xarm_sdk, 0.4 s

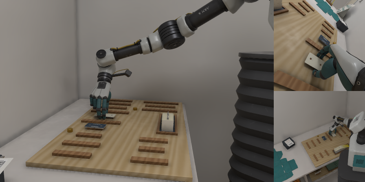R 291 -626 31, 2 2 -100, 78 62 2, 50, tips 15 14 125, 24 79 126, 7 79 126, -10 41 66, -21 39 59. Base. Camera 907 210 341, -68 -71 -20, -72 69 2
arm.set_servo_cartesian([291.3, -625.7, 30.6, 178.6, -0.1, 128.3])
arm.set_gripper_position(439)
arm.move_thumb(14.5, 14.5, 124.6)
arm.move_index(24.0, 78.9, 125.6)
arm.move_middle(6.6, 79.2, 125.7)
arm.move_ring(-9.7, 40.5, 65.7)
arm.move_little(-21.5, 38.9, 59.4)
base.move(0.0, 0.0, 0.0)

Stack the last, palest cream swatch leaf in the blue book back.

arm.set_servo_cartesian([290.0, -625.5, 32.3, 178.7, -0.1, 128.3])
arm.set_gripper_position(432)
arm.move_thumb(15.5, 15.4, 124.6)
arm.move_index(24.0, 79.1, 125.7)
arm.move_middle(6.6, 79.7, 125.6)
arm.move_ring(-9.7, 40.6, 65.6)
arm.move_little(-21.2, 38.8, 59.5)
base.move(0.2, 0.0, 0.0)
